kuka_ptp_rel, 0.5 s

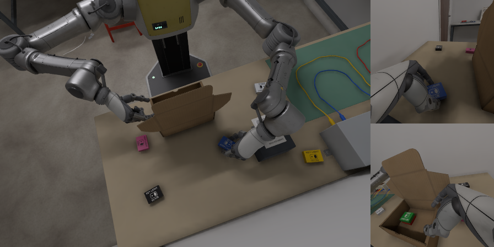R joints 54 85 -45 134 84 -32 80, 559 -164 114, -12 78 -62, 99 13 -2, 33, tips 13 16 134, 17 85 135, 7 47 80, -11 43 71. L joints 73 39 -45 70 102 -73 2, 748 81 28, -35 -31 -88, -67 74 1, 24, tips 14 -22 134, 17 -78 135, 6 -47 80, -11 -44 71. Torso joints 534. Base. Camera 911 -59 765, -36 1 -93, 25 96 -9

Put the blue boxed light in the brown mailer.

R: PTP_REL {A1 -1.54, A2 -2.43, A3 3.35, A4 -18.27, A5 22.44, A6 -3.58, A7 -25.74}
R: GRIP(33.1)
L: PTP_REL {A1 2.22, A2 -0.14, A3 0.94, A4 -2.47, A5 0.73, A6 -2.29, A7 -0.42}
L: GRIP(7.5)
L: SET_thumb({thumb_x 0.8, thumb_y -6.9, thumb_z -1.3})
L: SET_index({index_x 0.8, index_y 7.8, index_z -1.2})
L: SET_middle({middle_x 0.1, middle_y -0.1, middle_z -4.9})
L: SET_ring({ring_x 0.0, ring_y -0.1, ring_z -3.7})
SET_torso({t1 -1.3})
